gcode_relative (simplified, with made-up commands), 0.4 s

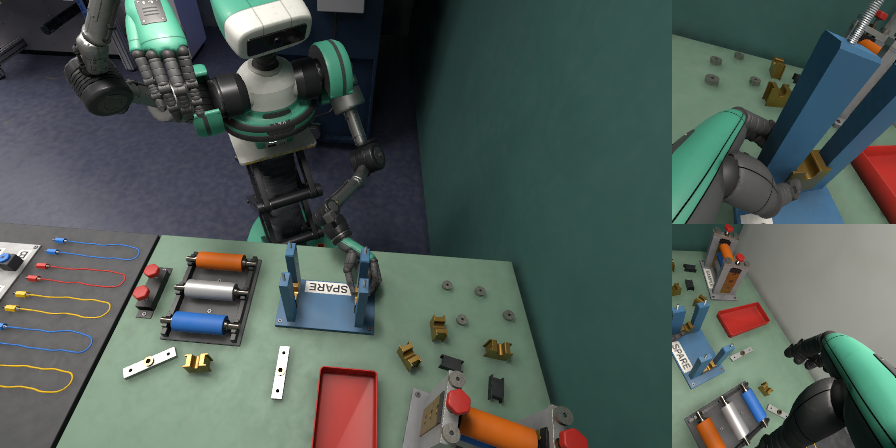R 444 -224 536, 0 0 -100, 100 0 0, 96, tips 15 -12 123, 21 106 124, 4 106 125, -13 107 122, -28 104 102. L 674 14 62, 76 -42 -50, -49 -87 -1, 21, tips 16 -30 124, 23 -66 125, 6 -66 125, -10 -43 56, -22 -42 51. Base. Camera 1023 -222 849, -57 27 -78, 41 91 1

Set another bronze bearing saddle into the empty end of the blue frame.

T1 M100 (ring) 0.0 -2.5 0.5
T2 G91 G1 X-0.1 Y0.0 Z-1.2 A0.0 B0.0 C0.0 S6.0
